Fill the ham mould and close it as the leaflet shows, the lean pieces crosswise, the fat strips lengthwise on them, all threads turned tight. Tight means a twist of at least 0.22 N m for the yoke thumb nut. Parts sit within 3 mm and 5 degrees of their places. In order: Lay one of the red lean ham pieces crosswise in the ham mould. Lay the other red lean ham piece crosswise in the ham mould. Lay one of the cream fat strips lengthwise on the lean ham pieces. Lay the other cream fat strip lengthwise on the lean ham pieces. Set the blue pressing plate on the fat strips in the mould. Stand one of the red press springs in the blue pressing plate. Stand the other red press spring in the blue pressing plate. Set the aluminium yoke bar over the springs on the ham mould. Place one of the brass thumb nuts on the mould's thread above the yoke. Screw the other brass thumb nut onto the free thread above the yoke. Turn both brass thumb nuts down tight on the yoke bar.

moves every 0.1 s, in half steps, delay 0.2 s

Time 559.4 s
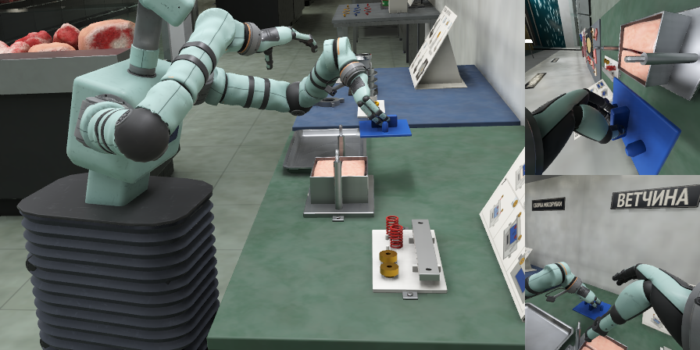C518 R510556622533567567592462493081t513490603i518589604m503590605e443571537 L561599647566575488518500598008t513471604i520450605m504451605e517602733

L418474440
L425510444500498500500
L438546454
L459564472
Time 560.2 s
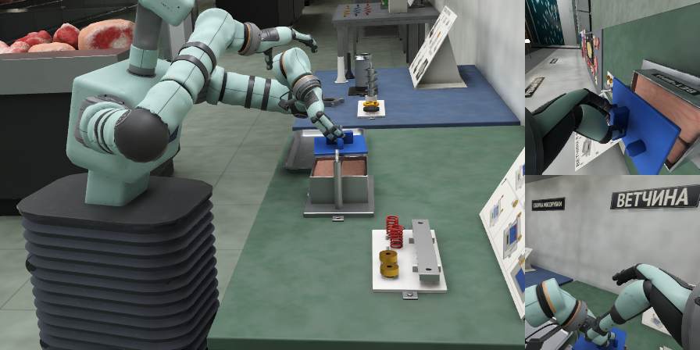C518 R510556621533567567592462493081t513490603i518589604m503590605e443571537 L535602627566574491515499599008t513471604i520450605m503451605e519602718

hold
hold
hold
hold
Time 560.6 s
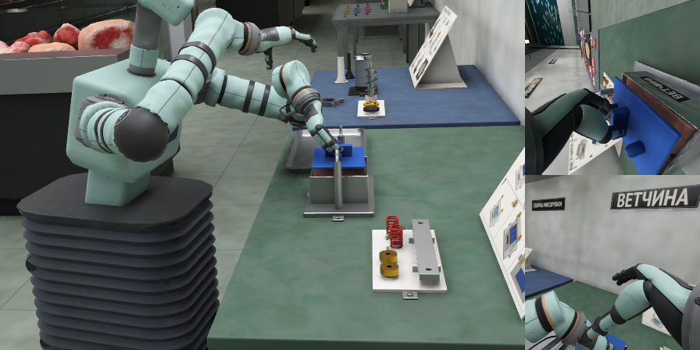C518 R510556621533567567592462493081t513490603i518589604m503590605e443571537 L534609626566575490515500599008t513472604i520451605m506451605e517607718

L497496501
L497498501498500499500
L498506499496504499500
L501514498496508499500
L500518500
L497518501t500481493i498511496m499509496
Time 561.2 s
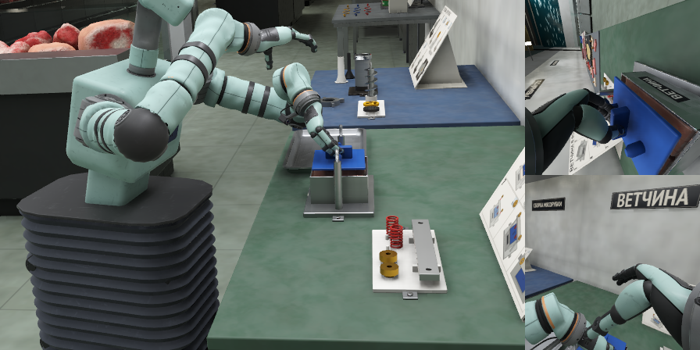C518 R510556621533567567592462493081t513490603i518589604m503590605e443571537 L534611626566574488517501599008t513472604i520451605m506451605e517608718

L497510501t500493498i499504499m500503499
Lt500501500i500499500m500499500
L497498501i500498500m500499500
Lt500501500i500498500m500498500
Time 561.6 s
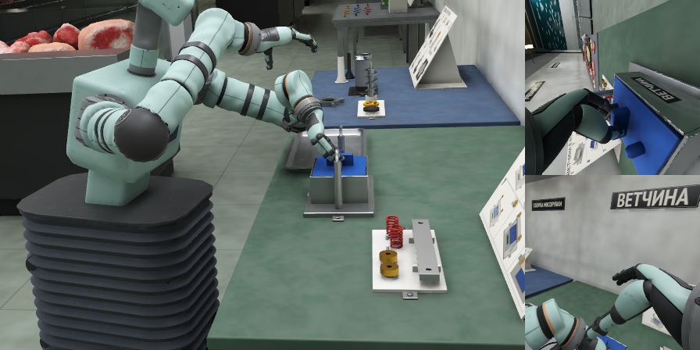C518 R510556622533567567592462493081t513490603i518589604m503590605e443571537 L534614626566574486518502598009t513472604i519451605m505451606e515611720

Lt500502500i500498500m500498500
Lt500505500i500495500m500494500
hold
Lt500502500
hold
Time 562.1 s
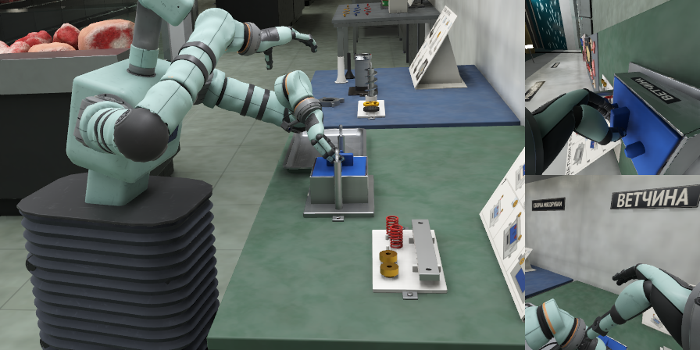C518 R510556622533567567592462493081t513490603i518589604m503590605e443571537 L534615625566574486518502598016t513476605i520447605m506447606e515611720

hold
hold
hold
hold
L499496502
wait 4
Ri501500500m501500500
Ri502500500
Rm502500500
hold
hold
hold
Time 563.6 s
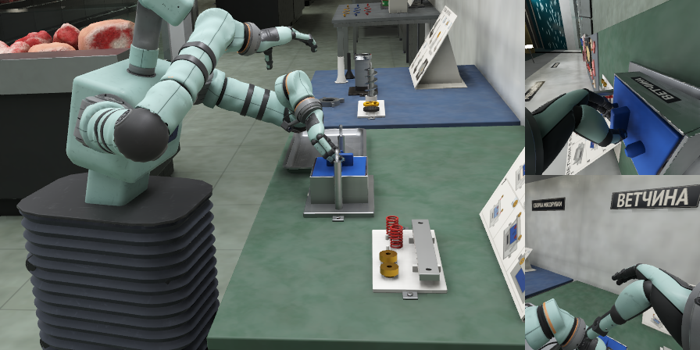C518 R510556621533567567592462493081t513490603i519589604m504590605e443571537 L534615626566574486518502598022t513478605i520444605m506443606e515611720

hold
L499478504
L500456506
L504432518
L510418536500496500500
L521432563499492502500
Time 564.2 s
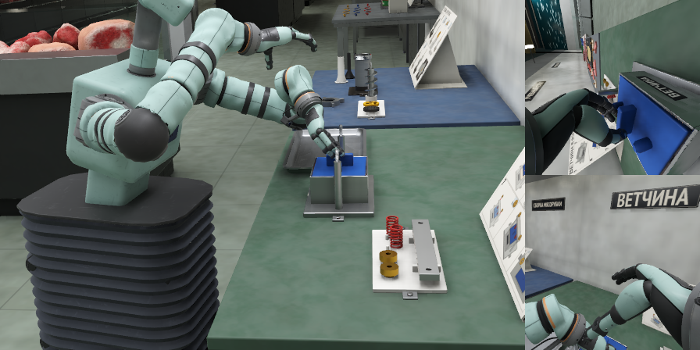C518 R510556622533567567592462493081t513490603i520589604m506590605e443571537 L534610626566574486518502598022t513478605i520444605m506443606e517608719

L530454586501492503500e499474566
L534470598503490503500e491486576
L535478601500488504500
L535480601500488504500
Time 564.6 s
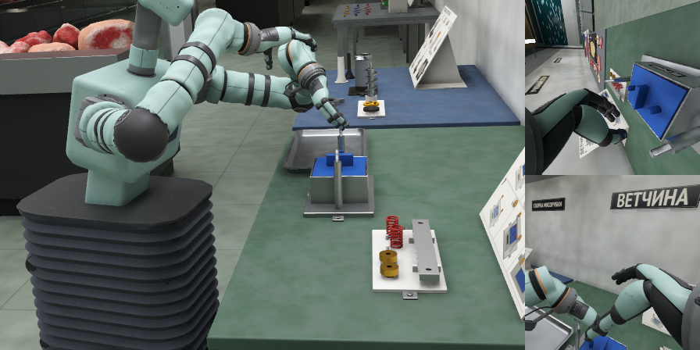C518 R510556621533567567592462493081t513490603i520589604m506590605e443571537 L539596639566575489514502599022t513478605i520444605m506443606e518598729

L535482601502490505500
L534482598503490503500e470490570
L535482596503488503500e468492563
L533484589501490503500e469490555
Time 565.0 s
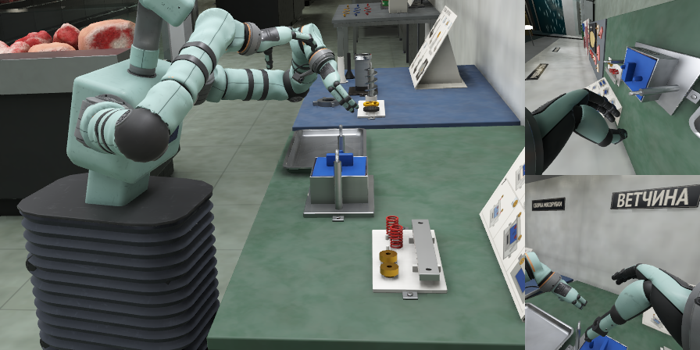C518 R510556622533567567592462493081t513490603i520589604m506590605e443571537 L547592661564577495506501600022t513478605i520444605m506443606e513595748

L527484578501492503500e474490542
L517488558501492503500
L510490536
L505494517
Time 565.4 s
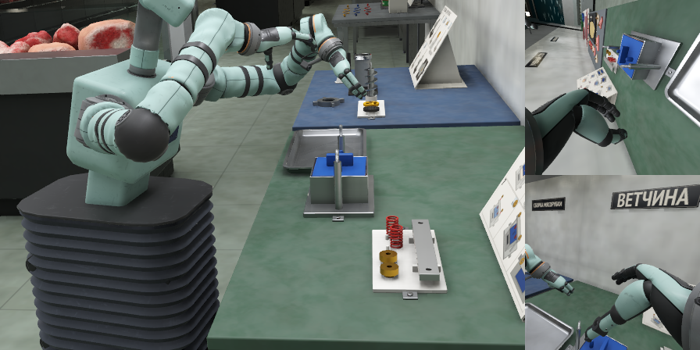C518 R510556622533567567592462493081t513490603i520589604m506590605e443572537 L554589681562578500499501600022t513478605i520444605m506443606e506593761

hold
hold
hold
hold
hold
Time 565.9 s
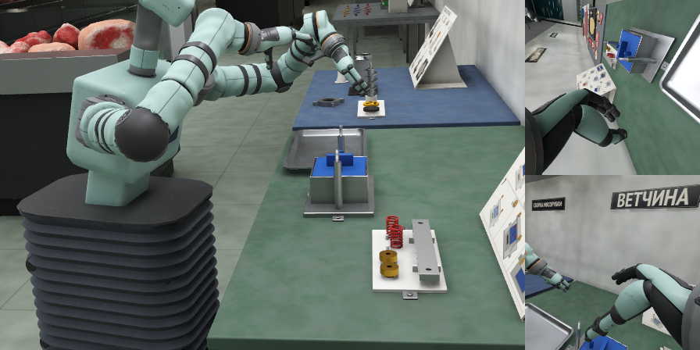C518 R510556622533567567592462493081t513490603i520589604m506590605e443572537 L556588686561579502497500600022t513478605i520444605m506443606e504592764

L496496499
hold
hold
L498498499
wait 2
R496498505503498503500
R491498512510494508500e504504501
R489498517517490513500e504506501
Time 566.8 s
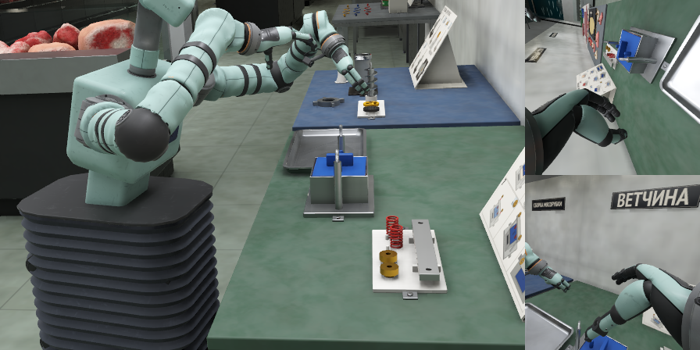C518 R510556622533567567592462493081t513490603i520589604m506590605e443572537 L556589686561579502497500600022t513478605i520444605m506443606e504592764

R485496524523486519500e509510503
R482494532530484524500e513512505
R479488535538480529500e513514505
R476480536546478536500e515518506
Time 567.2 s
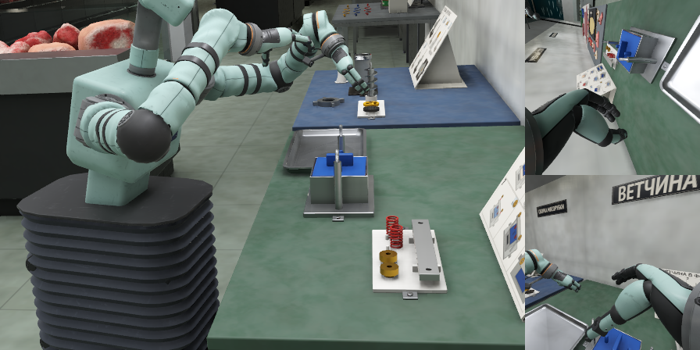C518 R508555626521561576596472496081t513490603i520589604m506590605e444572537 L556588686562579502497500600022t513478605i520444605m506443606e504592764

R475470533552476543500e518520509
R476456531559476547500e518520509
R480446525564476551500e520522510
R489436513570474558500e520526510
